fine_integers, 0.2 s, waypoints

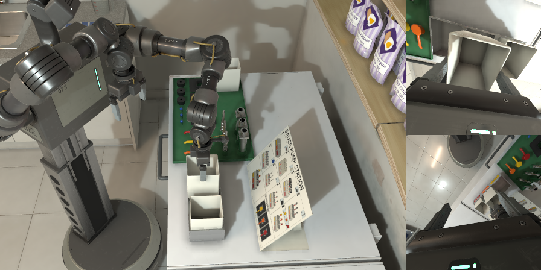R 314 47 542, 0 0 -100, 0 100 0, 110. L 516 170 240, 0 0 -100, 62 -79 -1, 102. Base. Camera 1050 -587 1434, -39 55 -74, 82 58 0
31384,4722,54191,13,-31414,-4,11000,51626,17027,23962,-29647,-10257,38,10161,0,0,0

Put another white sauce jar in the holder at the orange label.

31310,4801,54237,13,-31419,-5,11000,52258,16136,24016,-29674,-10256,-34,9700,6,0,3
